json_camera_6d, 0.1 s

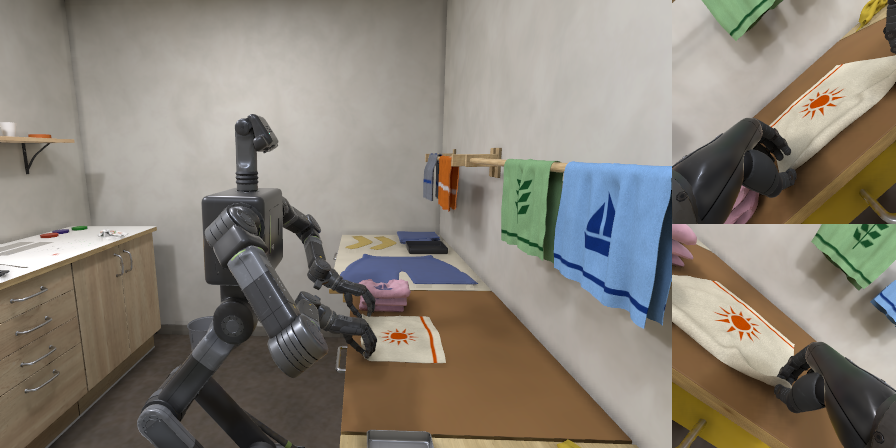R 84 368 1166, 38 91 17, 92 -38 -4, 0, tips 16 42 123, 21 56 125, 4 57 125, -12 49 121, -28 53 109. L 100 319 1430, 37 93 6, -89 34 31, 20, tips 15 -29 124, 21 -64 125, 4 -64 125, -13 -65 122, -28 -67 109. Base. Camera 1390, -1 -98 -18
{"right": {"position": [0.084, 0.368, 1.166], "rotation": [-0.027, -0.172, 0.985, 0.924, -0.380, -0.041], "gripper": 0.000, "thumb": [0.016, 0.042, 0.123], "index": [0.021, 0.056, 0.125], "middle": [0.004, 0.057, 0.125], "ring": [-0.012, 0.049, 0.121], "little": [-0.028, 0.053, 0.109]}, "left": {"position": [0.100, 0.319, 1.430], "rotation": [-0.265, 0.172, -0.949, -0.889, 0.338, 0.309], "gripper": 0.020, "thumb": [0.015, -0.029, 0.124], "index": [0.021, -0.064, 0.125], "middle": [0.004, -0.064, 0.125], "ring": [-0.013, -0.065, 0.122], "little": [-0.028, -0.067, 0.109]}, "base": [0.000, 0.000, 0.000]}

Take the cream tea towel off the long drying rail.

{"right": {"position": [0.084, 0.368, 1.166], "rotation": [-0.027, -0.173, 0.985, 0.924, -0.380, -0.041], "gripper": 0.000, "thumb": [0.017, 0.053, 0.119], "index": [0.020, 0.048, 0.122], "middle": [0.004, 0.053, 0.124], "ring": [-0.012, 0.049, 0.121], "little": [-0.028, 0.053, 0.109]}, "left": {"position": [0.098, 0.313, 1.430], "rotation": [-0.265, 0.172, -0.949, -0.889, 0.337, 0.309], "gripper": 0.022, "thumb": [0.015, -0.029, 0.124], "index": [0.021, -0.065, 0.125], "middle": [0.004, -0.066, 0.125], "ring": [-0.013, -0.066, 0.122], "little": [-0.028, -0.069, 0.109]}, "base": [0.000, 0.000, 0.000]}
